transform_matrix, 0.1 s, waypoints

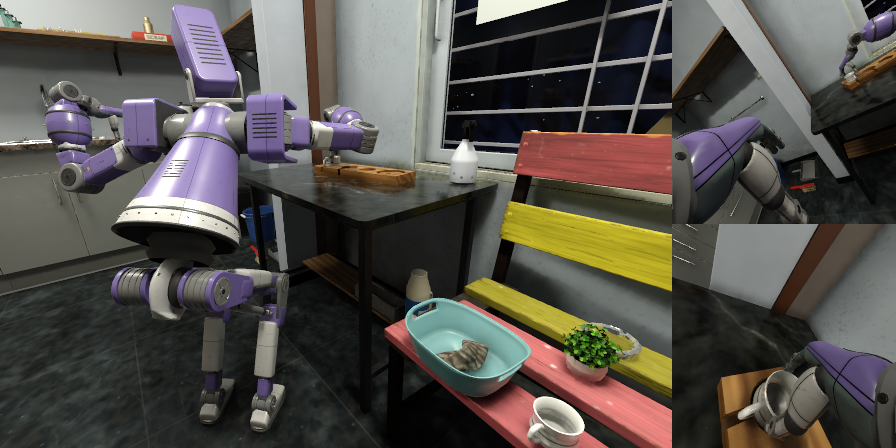R 663 -256 362, 0 1 -100, 99 12 0, 57, tips 16 10 125, 22 82 125, 4 82 126, -13 76 122. L 318 465 503, 31 -15 -94, -85 40 -35, 88, tips 15 5 125, 21 -98 126, 4 -98 125, -12 -99 122. Base. Camera -773 -496 551, 93 15 -33, 15 -99 -3
right matrix: -0.116 0.993 -0.001 0.663 0.993 0.116 0.010 -0.256 0.010 0.001 -1.000 0.362; gripper: 0.057; thumb: 0.016 0.010 0.125; index: 0.022 0.082 0.125; middle: 0.004 0.082 0.126; ring: -0.013 0.076 0.122
left matrix: -0.423 -0.851 0.312 0.318 -0.906 0.396 -0.149 0.465 0.003 -0.345 -0.938 0.503; gripper: 0.088; thumb: 0.015 0.005 0.125; index: 0.021 -0.098 0.126; middle: 0.004 -0.098 0.125; ring: -0.012 -0.099 0.122
base: 0.000 0.000 0.000

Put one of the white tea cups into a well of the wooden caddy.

right matrix: -0.107 0.994 0.001 0.663 0.994 0.107 0.001 -0.256 0.001 0.001 -1.000 0.359; thumb: 0.016 0.009 0.125
left matrix: -0.424 -0.850 0.311 0.319 -0.906 0.397 -0.148 0.465 0.003 -0.345 -0.939 0.502; gripper: 0.089; middle: 0.004 -0.099 0.125
